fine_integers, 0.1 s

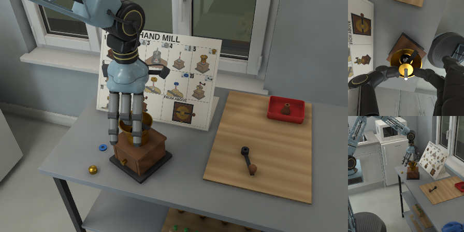R 696 2 188, 0 0 -100, -98 -21 0, 33, tips 0 -30 159, 30 99 175, 0 27 161, -30 100 175. Base. Camera 107 -351 769, 70 28 -66, 35 -94 -3
69579,215,18837,24414,-19769,69,3345,0,-2952,15870,3034,9925,17477,0,2723,16082,-3034,9993,17460,0,0,0

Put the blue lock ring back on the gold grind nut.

69589,229,19722,24418,-19767,69,3760,0,-3152,15769,3034,11525,16477,0,2923,15982,-3034,11493,16561,-1,0,-1
